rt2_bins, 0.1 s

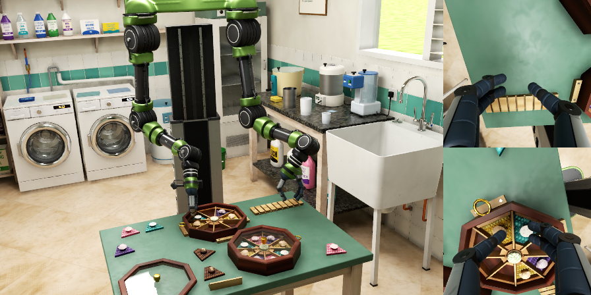R 380 -79 890, -1 1 -100, -99 14 1, 36, tips 0 -27 145, 12 26 146, -12 26 146. L 430 330 923, 0 -1 -100, 3 -100 1, 36, tips 0 27 146, 12 -26 147, -12 -26 146. Base. Camera 2063 -218 1747, -93 15 -33, 17 98 -4

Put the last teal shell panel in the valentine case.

0 127 109 129 128 128 107 182 128 128 128 128 128 128 128 128 128 128 128 128 128 128 128 183 128 128 128 128 128 128 128 128 128 128 128 128
